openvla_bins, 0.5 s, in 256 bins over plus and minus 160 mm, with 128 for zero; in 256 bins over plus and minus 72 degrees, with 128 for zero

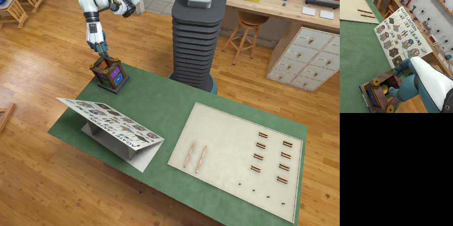R -327 -314 850, 4 47 88, 9 88 -47, 35, tips 15 22 124, 24 72 125, 6 72 125, -10 40 66, -21 39 59. Base. Camera 823, -4 -47 -88

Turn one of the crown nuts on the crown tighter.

153 136 160 126 107 89 93 128 128 128 128 128 128 128 128 128 128 128 128 128 128 128 128 128 128
